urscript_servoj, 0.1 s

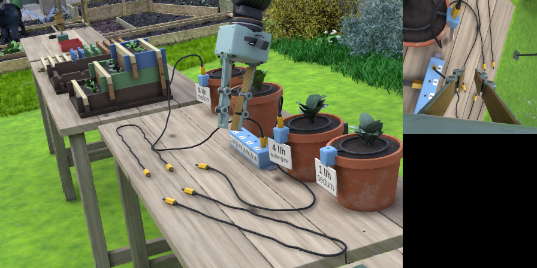R joints -5 47 109 -91 -12 -3, 889 149 152, 37 24 -90, 90 15 41, 30. Torso joints 247. Base. Camera 1407 1618 686, -27 -90 -34, -94 32 -12
servoj([-0.0914, 0.8176, 1.9080, -1.5833, -0.2073, -0.0598])
rq_move(212)
set_torso([0.247])
set_base([0.000, 0.000, 0.0000])

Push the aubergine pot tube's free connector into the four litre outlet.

servoj([-0.1475, 0.8258, 1.8937, -1.5301, -0.0314, -0.1593])
set_base([0.000, 0.000, 0.0002])
